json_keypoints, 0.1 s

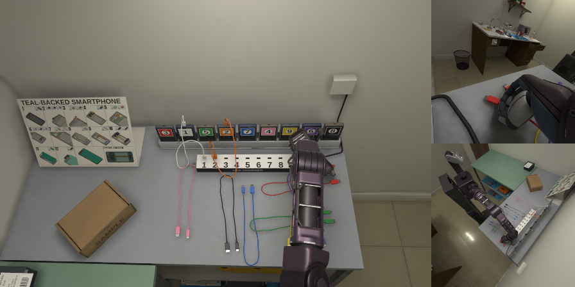R 31 -661 12, -24 -28 -93, -75 66 0, 0, tips 15 33 89, 16 47 91, 6 37 53, -8 36 48, -18 35 43. Base. Camera 157 21 1240, 22 -47 -85, -95 -30 -8
{"arm": {"points": [60.8, -626.7, 123.3, 39.0, -667.4, 12.1, 23.9, -654.2, 12.1], "thumb": [14.9, 33.0, 89.4], "index": [15.6, 46.5, 90.7], "middle": [5.7, 37.3, 53.1], "ring": [-8.5, 36.2, 47.5], "little": [-18.3, 35.0, 43.2]}, "base": [0.0, 0.0, 0.000]}

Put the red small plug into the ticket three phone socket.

{"arm": {"points": [59.9, -627.7, 108.9, 38.1, -668.4, -2.4, 23.0, -655.2, -2.4], "thumb": [15.1, 36.8, 87.4], "index": [15.9, 43.6, 89.1], "middle": [5.7, 37.3, 53.3], "ring": [-8.6, 36.4, 47.4], "little": [-17.7, 34.2, 43.0]}, "base": [0.1, 0.0, 0.000]}
